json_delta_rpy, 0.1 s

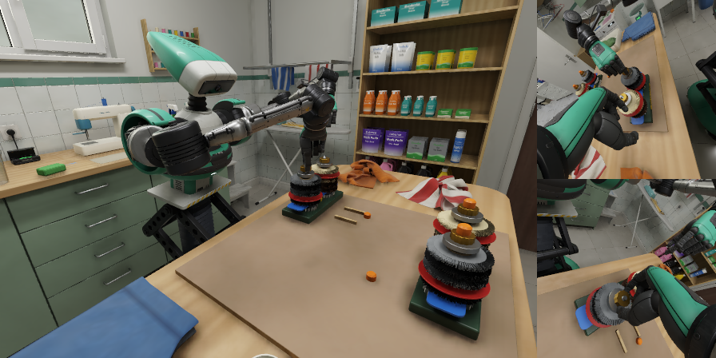R 466 1 171, 1 -1 -100, -44 90 -1, 15, tips 15 26 124, 16 69 125, 7 44 71, -10 40 64, -21 39 57. L 432 221 229, 0 0 -100, -26 96 0, 28, tips 15 -17 124, 15 -76 125, 6 -44 74, -10 -41 66, -22 -39 60. Base. Camera 734 -709 413, -46 82 -35, 88 48 -3

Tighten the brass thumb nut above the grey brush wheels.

{"right": {"position": {"x": 0.1, "y": -0.7, "z": 0.1}, "rotation": {"roll": -0.1, "pitch": 0.0, "yaw": -11.8}, "grip": 0.01, "middle": {"middle_x": 0.0, "middle_y": 0.0, "middle_z": -1.2}, "ring": {"ring_x": 0.0, "ring_y": -0.1, "ring_z": -1.0}}}
